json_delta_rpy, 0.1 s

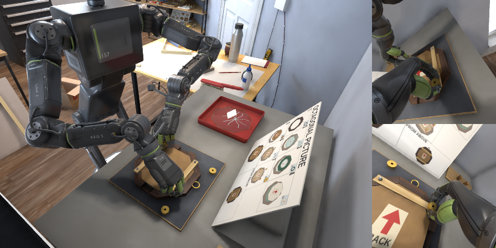R 597 -180 52, 0 0 -100, 99 11 0, 16, tips 14 31 124, 23 62 125, 6 62 125, -10 42 57, -22 41 51. L 434 -59 53, 0 1 -100, -35 94 1, 15, tips 16 -32 124, 24 -61 125, 6 -64 125, -10 -41 57, -22 -41 52. Base. Camera 879 -452 632, -50 59 -64, 74 67 4

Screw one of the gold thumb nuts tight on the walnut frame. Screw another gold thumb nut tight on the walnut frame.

{"right": {"position": {"x": -0.4, "y": 0.9, "z": -0.1}, "rotation": {"roll": 0.1, "pitch": -0.1, "yaw": -7.0}, "grip": 0.01, "ring": {"ring_x": 0.4, "ring_y": 1.4, "ring_z": -1.5}, "little": {"little_x": -0.7, "little_y": 1.7, "little_z": -0.4}}, "left": {"position": {"x": -0.3, "y": 0.6, "z": 0.3}, "rotation": {"roll": -0.1, "pitch": 0.0, "yaw": -8.0}, "grip": 0.01}}
